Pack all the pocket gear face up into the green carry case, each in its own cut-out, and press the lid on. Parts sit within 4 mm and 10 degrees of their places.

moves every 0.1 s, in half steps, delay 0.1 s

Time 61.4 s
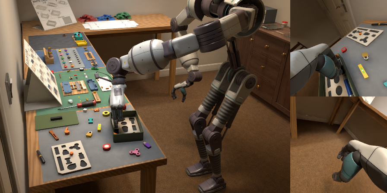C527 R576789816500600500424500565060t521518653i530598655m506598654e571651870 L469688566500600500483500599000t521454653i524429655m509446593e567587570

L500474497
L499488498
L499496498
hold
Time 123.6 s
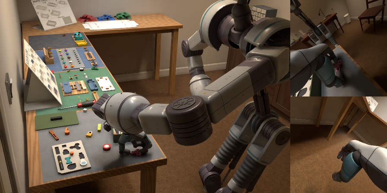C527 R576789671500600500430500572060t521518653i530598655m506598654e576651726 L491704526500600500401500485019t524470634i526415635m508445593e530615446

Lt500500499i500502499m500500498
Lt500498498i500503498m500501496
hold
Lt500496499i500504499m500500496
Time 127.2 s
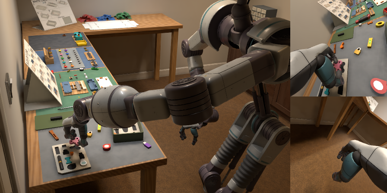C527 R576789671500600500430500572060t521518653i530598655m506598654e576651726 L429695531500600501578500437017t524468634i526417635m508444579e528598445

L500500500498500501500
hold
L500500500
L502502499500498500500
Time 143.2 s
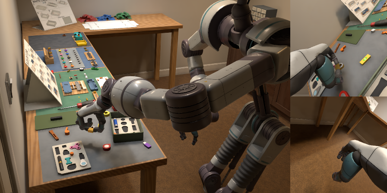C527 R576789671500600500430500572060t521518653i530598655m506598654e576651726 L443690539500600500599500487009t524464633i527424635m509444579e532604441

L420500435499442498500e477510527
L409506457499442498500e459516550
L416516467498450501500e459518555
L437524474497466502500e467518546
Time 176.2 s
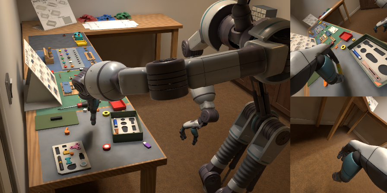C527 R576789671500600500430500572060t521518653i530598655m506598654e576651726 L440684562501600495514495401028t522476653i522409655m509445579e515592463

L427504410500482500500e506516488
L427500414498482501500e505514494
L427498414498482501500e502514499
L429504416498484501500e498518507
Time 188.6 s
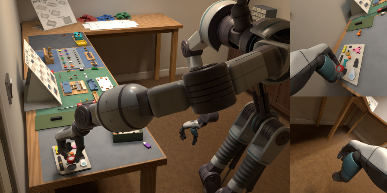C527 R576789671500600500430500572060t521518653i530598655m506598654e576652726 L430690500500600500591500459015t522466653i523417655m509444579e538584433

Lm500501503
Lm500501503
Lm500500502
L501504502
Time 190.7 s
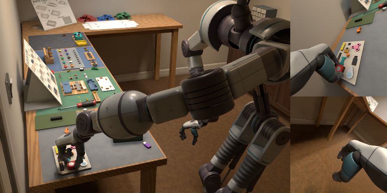C527 R576789671500600500430500572060t521518653i530598655m506598654e576651726 L430696500500600500592500460015t521466653i523417654m509444579e538587434

Lt501494499i501506499
L503500500t501496499i500503500m500500501
L500502500m500501503
Li501504499m500501504
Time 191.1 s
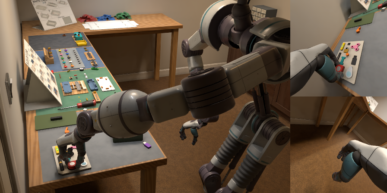C527 R576789671500600500430500572060t521518653i530598655m506598654e576651726 L431696500500600500591500460016t522466653i523416655m509444579e538587434

hold
hold
Lm500500501
hold
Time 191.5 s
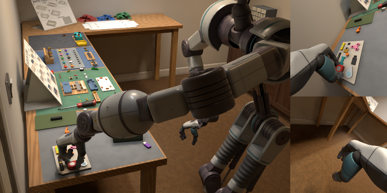C527 R576789671500600500430500572060t521518653i530598655m506598654e576651726 L431696500500600500592500460015t522466653i523416654m509445583e538587434

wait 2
Lt500497500i500503500
L500500500t500499500i500501500
Lt500501500i500499500
hold
Lt500501500i500499500
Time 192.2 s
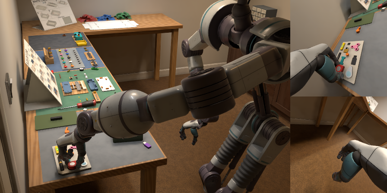C527 R576789671500600500430500572060t521518653i530598655m506598654e576651726 L431696500500600500591500460017t521468653i523415655m509445583e538587434

Lt500501500i500498500
hold
Li500498500
hold
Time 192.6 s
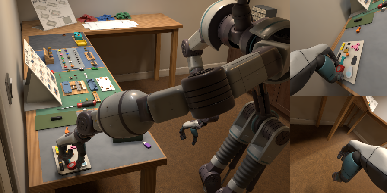C527 R576789671500600500430500572060t521518653i530598655m506598654e576651726 L431696500500600500591500460019t521468653i523413655m509445583e538587434

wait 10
L498500501
L497500502
L495500504t501501500m500500501
Lt500502500m500501505
L497500500t500502500m500501506
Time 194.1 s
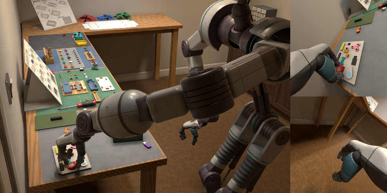C527 R576789671500600500430500572060t521518653i530598655m506598654e576651726 L430696501500600500591500460019t522469653i523413655m509445584e537587435

Lm500500506
L503500498t500501500
L506500498m500499503
L506500498i499500500
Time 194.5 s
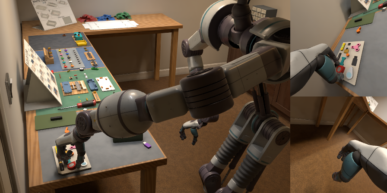C527 R576789671500600500430500572060t521518653i530598655m506598654e576651726 L430696501500600500591500460021t522470653i523413655m509446591e538587434

hold
hold
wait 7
L498500501
L496500501
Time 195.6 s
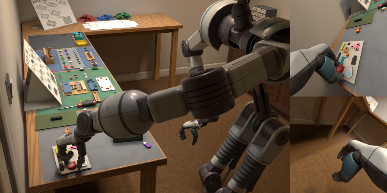C527 R576789671500600500430500572060t521518653i530598655m506598654e576651726 L431696500500600500591500460021t521471653i522412655m509445592e538587434

L494500502
L494500502
L495500504
L497500502
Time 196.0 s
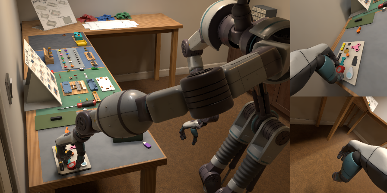C527 R576789671500600500430500572060t521518653i530598655m506598654e576651726 L430696501500600500591500460021t521471653i522412655m509445592e537587435

hold
L503500498
L509500496
hold
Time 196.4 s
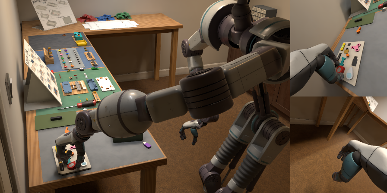C527 R576789671500600500430500572060t521518653i530598655m506598654e576651726 L430696501500600500591500460021t521471653i522412655m509445592e537587435

hold
L500500500
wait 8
L502502499t500498500i500501500
Lt500495500i501504500
hold
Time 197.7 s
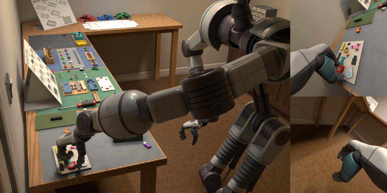C527 R576789671500600500430500572060t521518653i530598655m506598654e576651726 L431696500500600500591500460020t522470653i522413655m509445592e538587434

Lt500496500i501504500
Lt500496500i500504500
Li500499500
Lt500497500
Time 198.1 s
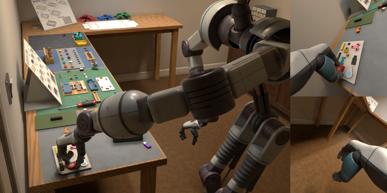C527 R576789671500600500430500572060t521518653i530598655m506598654e576651726 L431696500500600500591500460013t522464653i523416655m509445592e538587434

Lt500499500i500503500
Lt500497499i500507499m500501497
Lm500501496
Lt500496499i501506499
Lm500500496
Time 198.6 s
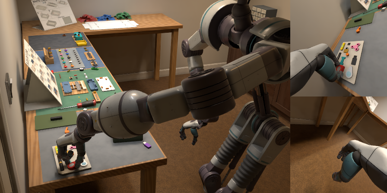C527 R576789671500600500430500572060t521518653i530598655m506598654e576651726 L431696500500600500591500460011t522463653i523418655m509446589e538587434

Lm500500496
L499500498m500500496
L497500500m500499497
hold
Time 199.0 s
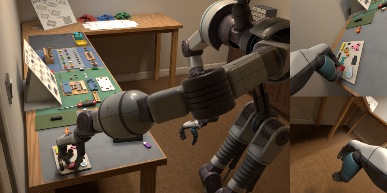C527 R576789671500600500430500572060t521518653i530598655m506598654e576651726 L431696500500600500591500460009t522462653i523420654m509446584e538587434

hold
L499502498t500501500i500499500m500500502
Lt500506500i499495500m499499504
Lt500509500i499493500m499501508
Li499493501
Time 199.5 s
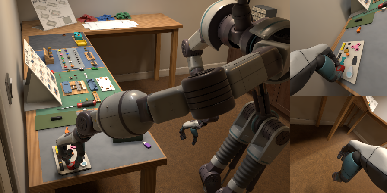C527 R576789671500600500430500572060t521518653i530598655m506598654e576651726 L430696500500600500591500460015t522467653i523417654m508445588e538587434

Li499494501m500501505
hold
Li500499500
Li500501500
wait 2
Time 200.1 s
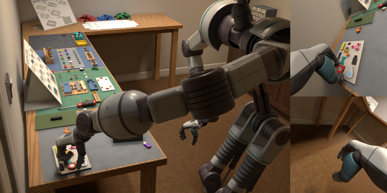C527 R576789671500600500430500572060t521518653i530598655m506598654e576651726 L430696500500600500591500460021t521471653i522412655m508446593e538587434

L500484500
L500466500e505476496
L500450500e508468494
L501448502e508470494
L500460500e508478494
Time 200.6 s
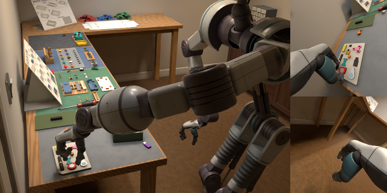C527 R576789671500600500430500572060t521518653i530598655m506598654e576651726 L430689500500600500591500460021t521471653i522412655m508446593e539582433

L500474500e505486496
L500490500e502494499
L498494501e500498500
Le500500500
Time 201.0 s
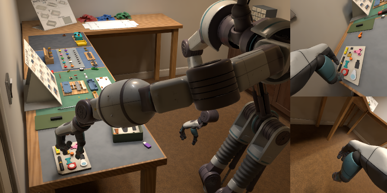C527 R576789671500600500430500572060t521518653i530598655m506598654e576652726 L430684500500600500591500460021t521471653i522412655m508446593e540580432

L500498500
hold
hold
hold
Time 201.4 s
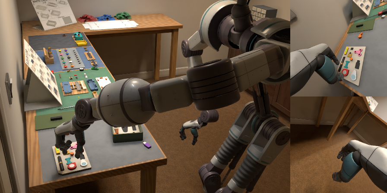C527 R576789671500600500430500572060t521518653i530598655m506598654e576652726 L430684500500600500591500460021t521471653i522412655m508446593e540580432

Lt500505502i499494501
Lt500518503i499481502
Lt500528502i499472500
Lt500535497i500467496
Lt500526496i500477496
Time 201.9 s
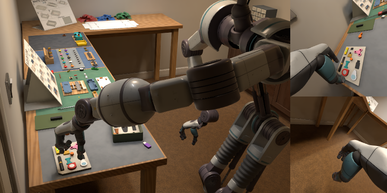C527 R576789671500600500430500572060t521518653i530598655m506598654e576652726 L430684500500600500591500460047t521488656i521393657m508446593e540580432

hold
hold
hold
L514502509500512500500t500494502i500502501
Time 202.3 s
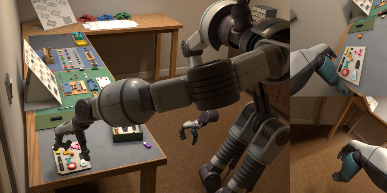C527 R576789671500600500430500572060t521518653i530598655m506598654e576652726 L430684500500600500591500460085t521514652i521370653m508446593e540580432

L530504518500526500500t500490502i500505502
L546506526502538499500t500488501i500508502
L554504530502544499500t500489500i500509501e521520482
L558506532502548499500t500491499i500510500e521528482
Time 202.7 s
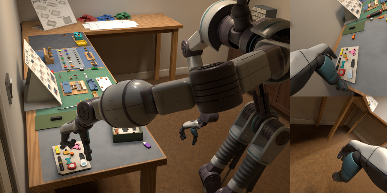C527 R576789671500600500430500572060t521518653i530598655m506598654e576652726 L437684504500600500582500442070t521502654i521378655m508446593e543583429

L558506535502548499500t500491500i500510500
L560510535500548497500t500491500i500510500
L558506535500548497500t500491496i500510499
L556504533500548497500t501490489i500510494
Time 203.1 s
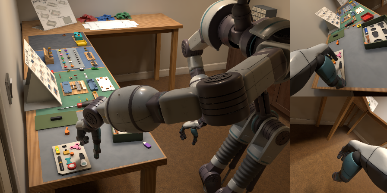C527 R576789671500600500430500572060t521518653i530598655m506598654e576651726 L449685511499600500557500418051t521491653i521391655m508446593e547590426

L559508534500548497500t502490485i501510488e503530498
L559506534500550497500t502494487i503509484e498524501
L558506535500550497500t502494490i503509487e495522504
L558504535500548497500t501493495i502509493e493520508
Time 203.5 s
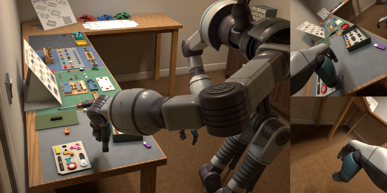C527 R576789671500600500430500572060t521518653i530598655m506598654e576652726 L461686518499600500525500403032t524479637i524406640m508446593e547596426

L558506535500548497500t500490497i501509498e490518510
L558504535500548497500t499494500i500501499e487514512
L559508534500548497500t500501499i500501499m500500498e483514515
L558504535499548498500t500507500i500502500m500499500e480510517
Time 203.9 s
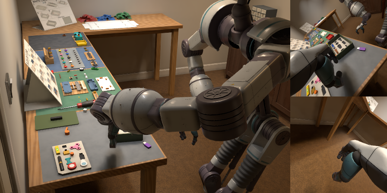C527 R576789671500600500430500572060t521518653i530598655m506598654e576651726 L473687525499600500491500400019t524470634i525413635m508446593e545599428

L558504535499550498500t500503499i500505500m500500501e477510519
L558506535500550497500t500497500e474510522
L558504535500548497500i500502500
L558504535498548497500t500495500
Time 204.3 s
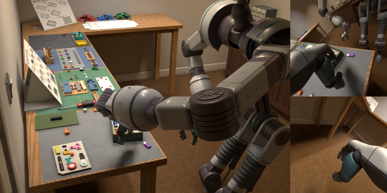C527 R576789671500600500430500572060t521518653i530598655m506598654e576652726 L485688532499600501457500410020t524472633i526417635m508446593e541601432

L559506534498548497500t500496500
L560512535499546498500e470504530
L559518534499542498500t500499499i500502499m500500498e470504530
L546520526499530498500t500500499i500501500m500499500e476506525
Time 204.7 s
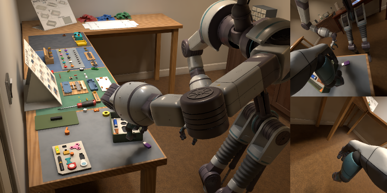C527 R576789671500600500430500572060t521518653i530598655m506598654e576651726 L497690539499600500430500429015t524467633i526418635m508446593e535602437

L530522518499516498500
L516516508t500498500i500502500m500500498
L507510502t500500501i500499500m500501500
Lt500499501i500499500m500500501
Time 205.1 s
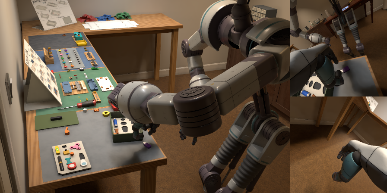C527 R576789671500600500430500572060t521518653i530598655m506598654e576652726 L503694542500600500423500437014t524467633i526419635m508445592e533604439

L500500500
Lt500499500
hold
L499502498
L506516491500502500500
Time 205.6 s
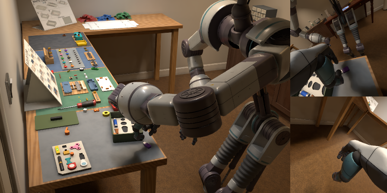C527 R576789671500600500430500572060t521518653i530598655m506598654e576652726 L503694542500600500423500437014t524466633i526418635m508445593e534604439

L513532483
L513542483
L507542490e504518499
L502534496e500512503
